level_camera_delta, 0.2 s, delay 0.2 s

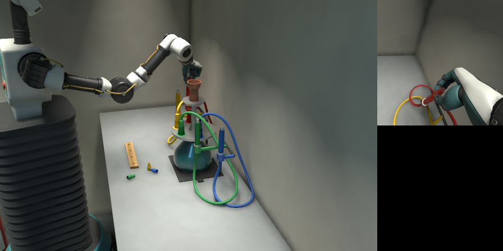R 4 596 1687, -9 99 13, 56 -6 82, 8, tips 15 34 124, 23 57 125, 5 58 126, -10 43 55, -22 42 50. Base. Camera 922, 0 44 90, 100 -1 0

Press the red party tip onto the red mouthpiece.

R498518502500500500492t501526490i498487495m500485492r500500500l500500500 B500500500
